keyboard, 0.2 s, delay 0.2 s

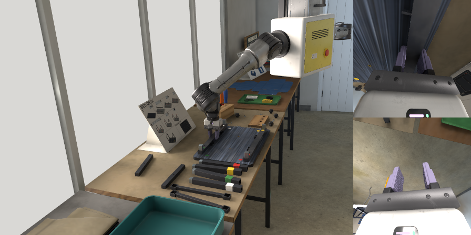R 706 407 2184, 0 100 0, 7 0 100, 46. L 158 712 1737, 0 100 0, -90 0 43, 27. Base. Camera 754, -2 32 95, 100 8 0

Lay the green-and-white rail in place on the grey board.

L> f4 x26
